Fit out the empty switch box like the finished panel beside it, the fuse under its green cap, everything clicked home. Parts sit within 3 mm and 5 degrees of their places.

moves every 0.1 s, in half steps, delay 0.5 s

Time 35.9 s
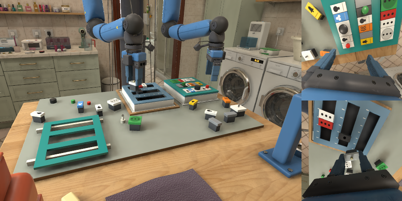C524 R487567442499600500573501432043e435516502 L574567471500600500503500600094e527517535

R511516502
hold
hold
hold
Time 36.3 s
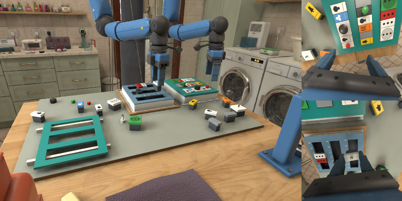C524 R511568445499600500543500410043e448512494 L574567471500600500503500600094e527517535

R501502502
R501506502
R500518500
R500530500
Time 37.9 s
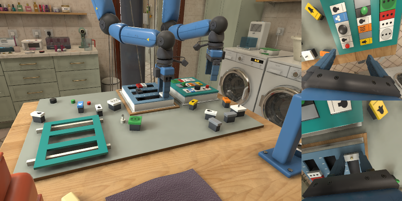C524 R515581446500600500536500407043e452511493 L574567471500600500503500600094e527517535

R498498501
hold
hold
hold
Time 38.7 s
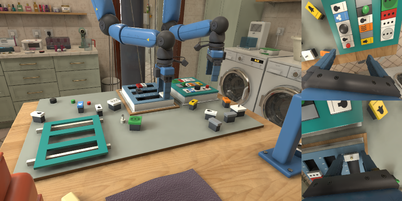C524 R515581446500600500536500407058e451512493 L574567471500600500503500600094e527517535

R484460472501494502500
R469456445501484502500
R457470422500468500500
R448490407500452500500
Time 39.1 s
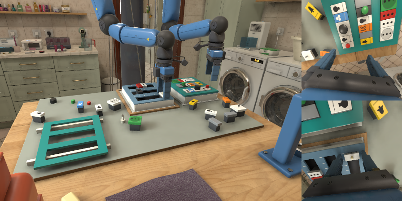C524 R515580446500600500536500407058e451511493 L574567471500600500503500600094e527517535

R446500401500438500500
R447500398500428500500
R446500401498426501500
R446502403498426501500
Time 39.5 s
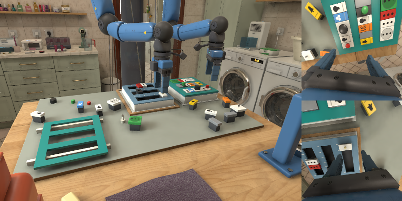C524 R511572437500600500544500410058e451511491 L574567471500600500503500600094e527517535

R452514411498430501500
R458524424500440500500
R474530452500458500500
R489528478497474500500
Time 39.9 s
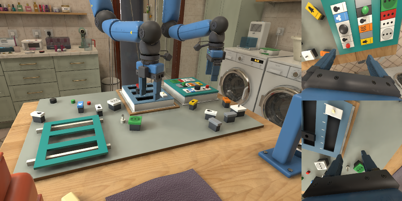C524 R499571415501600501581500441058e451508480 L574567471500600500503500600094e527517535

R496516495497488500500
hold
hold
R501500502
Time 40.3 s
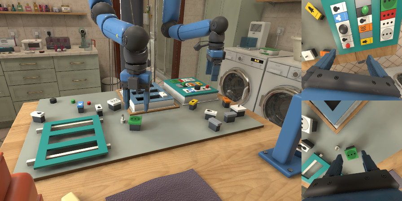C524 R489575397500600501599500486058e451500466 L574567471500600500503500600094e527517535

R501502502
R503512500
R503524500
R501528502
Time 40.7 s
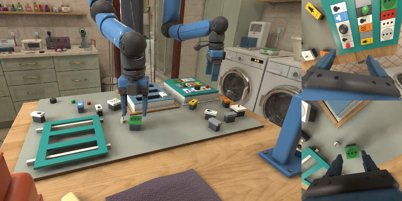C524 R488578396500600500600500494058e451499463 L574567471500600500503500600094e527517535

R500526503500498500473
R500514500
R500504500500500500500
hold
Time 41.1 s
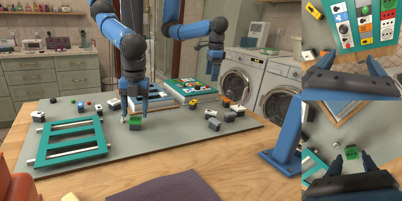C524 R488580396500600500600500494058e452498463 L574567471500600500503500600094e527517535

hold
hold
R500496500
R500482500
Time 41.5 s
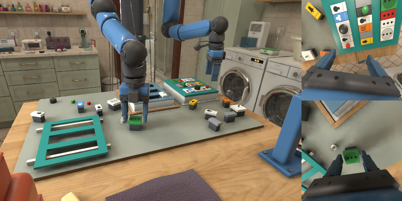C524 R488585396500600500600500495058e453496461 L574567471500600500503500600094e527517535

R500462503
R498436511500502500500
R497416530500504500500
R490432567500514500500
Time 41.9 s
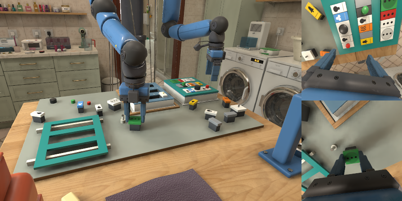C524 R488585396500600500600500495043e453496461 L574567471500600500503500600094e527517535

R486464605501526502500
R485486624501542502500
R484496626502556499500
R485502628502564499500
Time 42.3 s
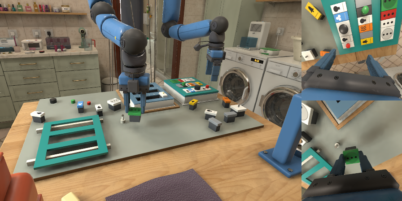C524 R488574398500600500600500494043e451500465 L574567471500600500503500600094e527517535

R485502628503568500500
R484502626503570500500
R484504626500570500500
R485506621500562500500
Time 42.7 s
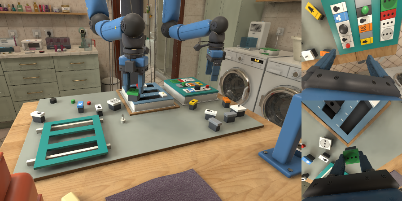C524 R485566420500600499595500469043e443511484 L574567471500600500503500600094e527517535

R486510612502552499500
R490518580502538499500
R494524542502524499500
R499518516503512500500
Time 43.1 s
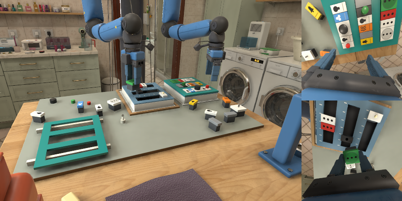C524 R482566448500600500567500426043e431517505 L574567471500600500503500600094e527517535

hold
hold
hold
R498502501
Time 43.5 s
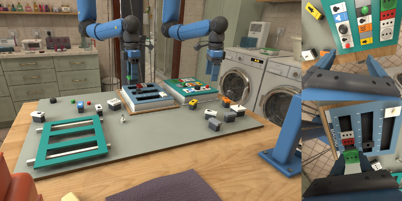C524 R479569469500600499538499408043e418517518 L574567471500600500503500600094e527517535

R500506503
R501518502
R502530499
R500536497
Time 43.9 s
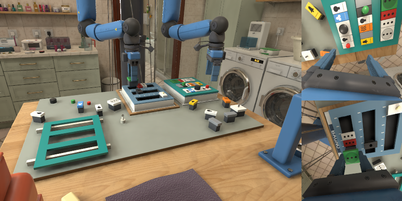C524 R480571470500600500535500406043e417517519 L574567471500600500503500600094e527517535

R500536500
R498532501
R498524501
R498522501
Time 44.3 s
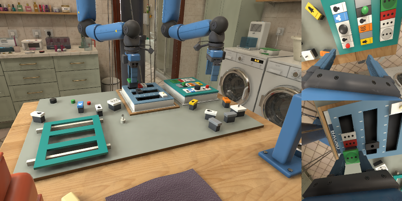C524 R480574470500600500535500406043e417517519 L574567471500600500503500600094e527517535

R498526501
R498528501
hold
hold
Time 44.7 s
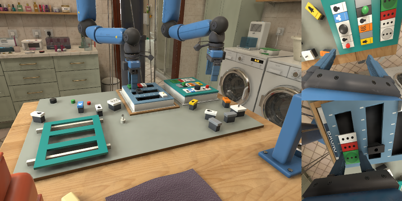C524 R479581470500600500535500406043e417517519 L574567471500600500503500600094e527517535

hold
R498514501
R500502500500500500515
R500500500
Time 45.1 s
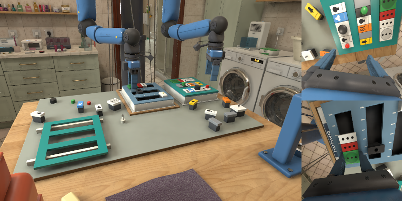C524 R479581470500600500535500406043e417517519 L574567471500600500503500600094e527517535

hold
hold
hold
R500498500
R500496500
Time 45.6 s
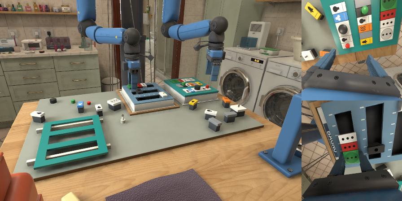C524 R479581470500600500535500406043e417517519 L574567471500600500503500600094e527517535

R500484500
R495468496
R469460475500498500500
R440460453500494500500
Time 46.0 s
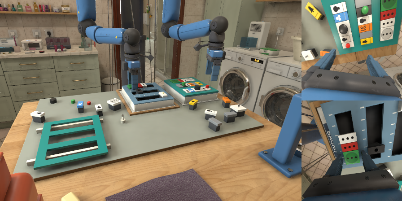C524 R480581470500600500535500406058e417517519 L574567471500600500503500600094e527517535

R420474435500488500500
R408490426500482500500
R406498423500476500500
R406500420500468503500
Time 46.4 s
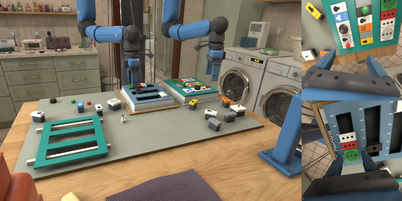C524 R479577469500600500535500406058e417517519 L574567471500600500503500600094e527517535

R404502422498462504500
R406500423498458501500
R406500423498454501500
R403500423500454503500
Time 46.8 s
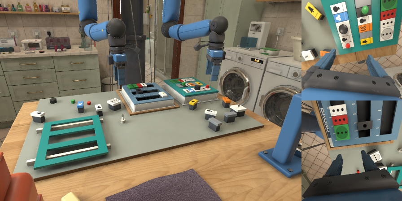C524 R463571457501600500543500410058e418517523 L574567471500600500503500600094e527517535

R402500421500454503500
R404500422498456501500
R404500422498460501500
R404502422500464503500
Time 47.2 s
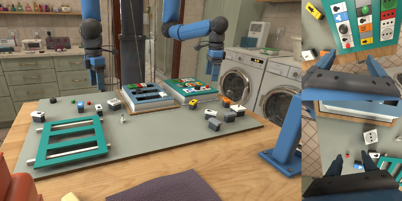C524 R442571440501600501566500425058e424517517 L574567471500600500503500600094e527517535

R411512427500470503500
R422524436498478501500
R449530458498484501500
R476528481498490501500
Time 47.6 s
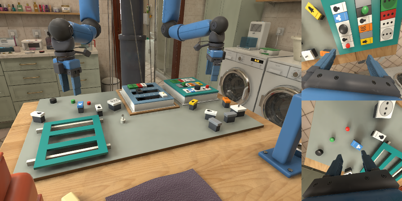C524 R421571423501600500588499452058e425517502 L574567471500600500503500600094e527517535

R492518493
hold
hold
hold
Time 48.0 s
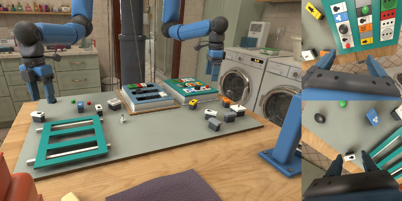C524 R401574407501600501596499473058e419513485 L574567471500600500503500600094e527517535

R502512499
R502526499
R502530499
R502526499500500500473
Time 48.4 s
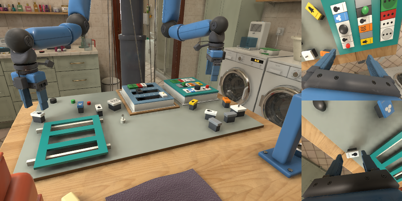C524 R398578405500600500597500477058e417512482 L574567471500600500503500600094e527517535

R500514500
hold
hold
hold
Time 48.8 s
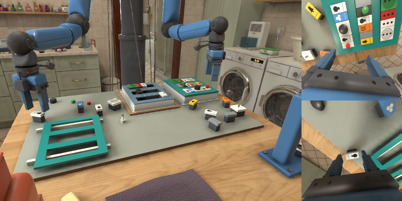C524 R398581405500600500597500477058e417512481 L574567471500600500503500600094e527517535

hold
R500496500
R500484500
R503466500
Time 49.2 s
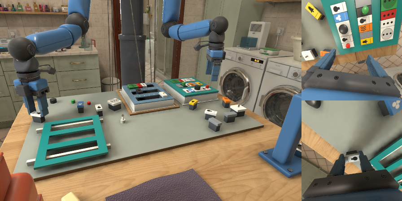C524 R399585405500600500597500477043e417511481 L574567471500600500503500600094e527517535

R509436506
R522418513
R555434531500504500500
R587460547500510500500
R603482558502516499500
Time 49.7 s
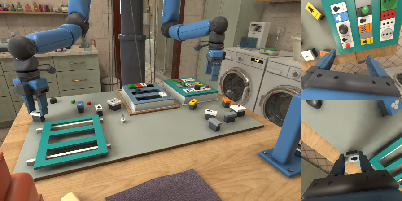C524 R399583405500600500597500477043e417511481 L574567471500600500503500600094e527517535

R607496560502522499500
R606502559502528499500
R606502559502534499500
R607502560502540499500
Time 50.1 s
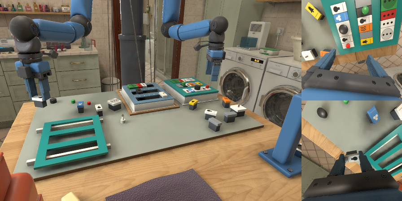C524 R405569408500600499597500476043e420513487 L574567471500600500503500600094e527517535

R607502560500542497500
R607502560500542497500
R607502560502544499500
R607500557500544500500
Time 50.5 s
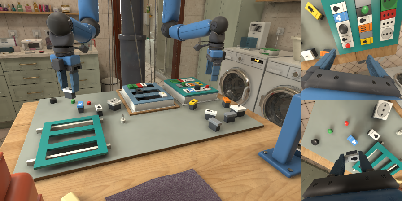C524 R428566420499600500592500460043e426516500 L574567471500600500503500600094e527517535

R606502559500542497500
R607502560500538497500
R607502560502532499500
R602506557502526499500
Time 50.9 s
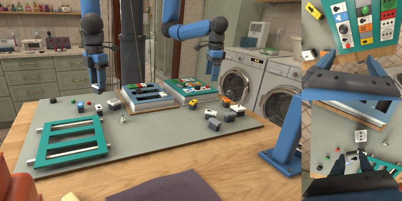C524 R451567433500600500575500434043e426517508 L574567471500600500503500600094e527517535

R591510549500520497500
R562518534500514497500
R530522517502510499500
R510516507
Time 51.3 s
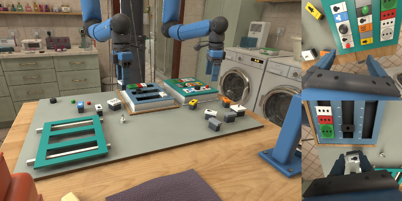C524 R475567446500600500551500414043e427517510 L574567471500600500503500600094e527517535

hold
hold
hold
R501502502
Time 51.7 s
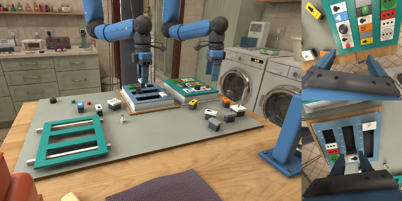C524 R493569456500600500537500407043e432517507 L574567471500600500503500600094e527517535

R500506503
R498520501
R500534500
R500538500
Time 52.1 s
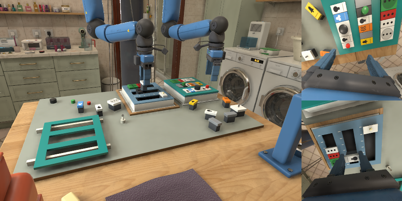C524 R495571457500600500535500406043e432517507 L574567471500600500503500600094e527517535

R500536500
R500532500
R500526500
R498526501
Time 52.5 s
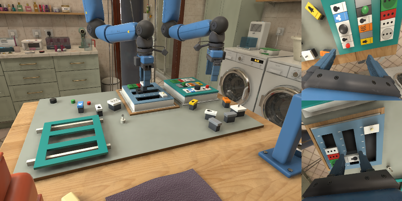C524 R495573457500600500535500406043e432517507 L574567471500600500503500600094e527517535

R497532502
hold
hold
R498516501
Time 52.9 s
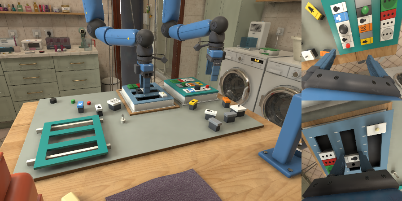C524 R495581457500600500535500406043e432517507 L574567471500600500503500600094e527517535

R498502501502500499515
R498500501
hold
hold
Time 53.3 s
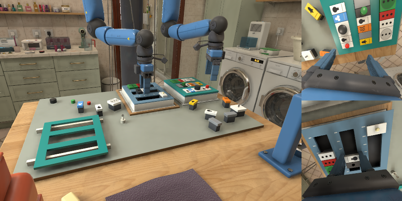C524 R495581457500600499535499406043e433517506 L574567472500600500503500600094e527517535

hold
hold
R502496499
R500484500
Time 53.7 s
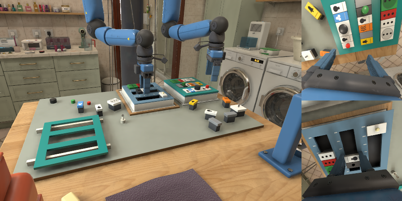C524 R495581457500600500535500406043e432517507 L574567471500600500503500600094e527517535

R493470498
R469460485
R440458470
R416472458498502501500
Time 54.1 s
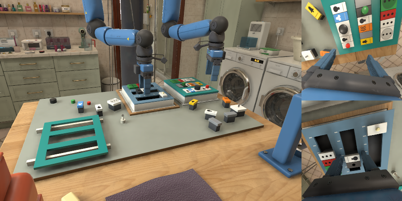C524 R494581457501600500535500406058e432517507 L574567471500600500503500600094e527517535

R400490452500504503500
R397498449501504502500
R396502447500506500500
R396500447498506501500
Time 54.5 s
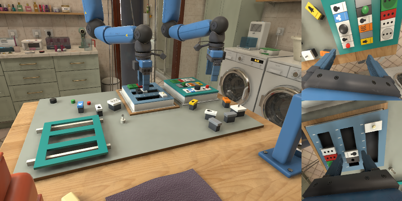C524 R492575455501600500535500406058e431517508 L574567471500600500503500600094e527517535

R395500449500508503500
R395502449500508503500
R397506449498506501500
R404516452498504501500
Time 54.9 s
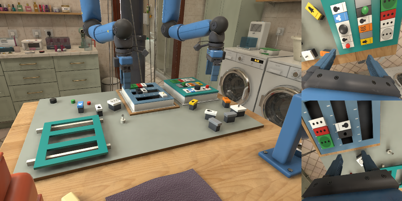C524 R471571445501600501533500406058e426517511 L574567471500600500503500600094e527517535

R416526458500504503500
R447530472
R476528488
R492518496
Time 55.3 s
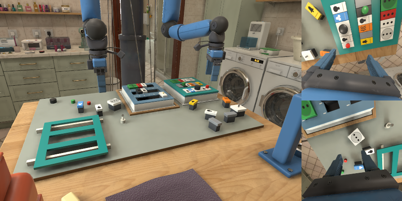C524 R448571434501600500528500404058e426517511 L574567471500600500503500600094e527517535

hold
hold
hold
R500512500
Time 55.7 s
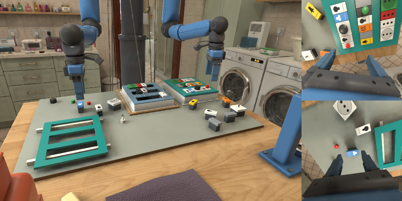C524 R431576426501600500525500403058e426517505 L574567471500600500503500600094e527517535

R502526499
R502528499
R501526502500500500473
R501516502
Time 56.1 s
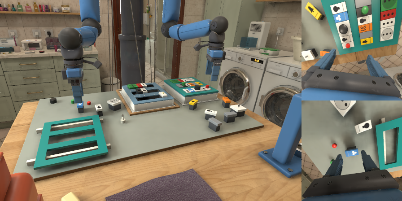C524 R430578425500600500525500403058e426517505 L574567471500600500503500600094e527517535

hold
hold
hold
hold
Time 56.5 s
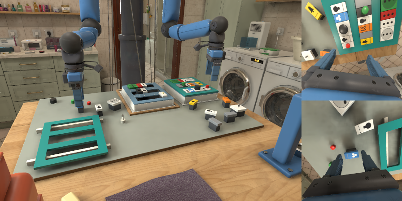C524 R430583425500600500525500403058e426517504 L574567471500600500503500600094e527517535

R500498500
R500484500
R500466500
R507440502
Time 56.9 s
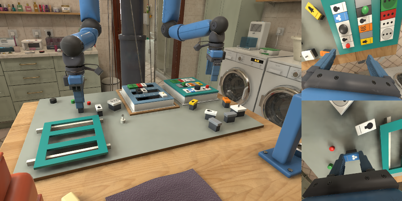C524 R430585425500600500525500403043e426517504 L574567471500600500503500600094e527517535

R521420505
R556432511
R592458519502498499500
R609480523502496499500
